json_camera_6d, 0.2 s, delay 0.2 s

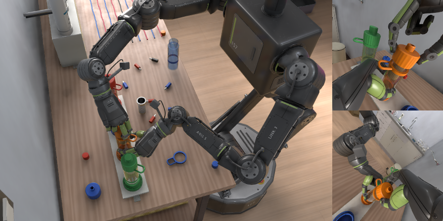R -149 57 1105, -1 59 80, 58 66 -48, 42, tips 15 19 124, 23 76 125, 6 75 125, -10 43 56, -22 41 51. L -147 124 1194, -80 16 58, 25 -78 57, 41, tips 15 -16 125, 24 -72 125, 6 -73 125, -10 -43 56, -22 -42 51. Base. Camera 1120, 0 -58 -81
{"right": {"position": [-0.149, 0.057, 1.105], "rotation": [0.815, -0.460, 0.352, 0.579, 0.661, -0.477], "gripper": 0.042, "thumb": [0.015, 0.019, 0.124], "index": [0.023, 0.076, 0.125], "middle": [0.006, 0.075, 0.125], "ring": [-0.010, 0.043, 0.056], "little": [-0.022, 0.041, 0.051]}, "left": {"position": [-0.147, 0.124, 1.194], "rotation": [-0.541, -0.600, -0.589, 0.254, -0.784, 0.566], "gripper": 0.041, "thumb": [0.015, -0.016, 0.125], "index": [0.024, -0.072, 0.125], "middle": [0.006, -0.073, 0.125], "ring": [-0.010, -0.043, 0.056], "little": [-0.022, -0.042, 0.051]}, "base": [0.000, 0.000, 0.000]}

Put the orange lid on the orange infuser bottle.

{"right": {"position": [-0.149, 0.056, 1.108], "rotation": [0.814, -0.442, 0.377, 0.580, 0.655, -0.485], "gripper": 0.027, "thumb": [0.016, 0.042, 0.119], "index": [0.023, 0.063, 0.123], "middle": [0.006, 0.064, 0.122], "ring": [-0.010, 0.043, 0.056], "little": [-0.021, 0.041, 0.051]}, "left": {"position": [-0.147, 0.124, 1.195], "rotation": [-0.541, -0.601, -0.588, 0.254, -0.784, 0.567], "gripper": 0.026, "thumb": [0.017, -0.041, 0.119], "index": [0.023, -0.060, 0.123], "middle": [0.006, -0.060, 0.122], "ring": [-0.011, -0.044, 0.055], "little": [-0.022, -0.042, 0.051]}, "base": [0.000, 0.000, 0.000]}
